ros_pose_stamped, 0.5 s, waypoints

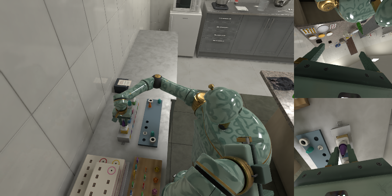R 559 -282 957, 0 0 -100, 97 -25 0, 26. L 183 264 1436, -84 -25 -48, -5 -84 54, 110. Base. Camera 483 421 1846, -8 -72 -69, -99 11 0
right_pose: {position: {x: 0.5586, y: -0.2822, z: 0.9568}, orientation: {x: -0.790, y: -0.613, z: -0.002, w: 0.002}}
right_gripper: {position: 0.0256}
left_pose: {position: {x: 0.1830, y: 0.2643, z: 1.4359}, orientation: {x: 0.846, y: -0.157, z: -0.452, w: 0.234}}
left_gripper: {position: 0.1100}
base: {forward: 0.0000, left: 0.0000, turn_left: 0.000}

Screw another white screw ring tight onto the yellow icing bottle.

right_pose: {position: {x: 0.5591, y: -0.2815, z: 0.9716}, orientation: {x: -0.790, y: -0.613, z: -0.001, w: 0.002}}
right_gripper: {position: 0.0361}
left_pose: {position: {x: 0.1826, y: 0.2640, z: 1.4353}, orientation: {x: 0.845, y: -0.158, z: -0.453, w: 0.236}}
base: {forward: 0.0000, left: -0.0001, turn_left: 0.000}
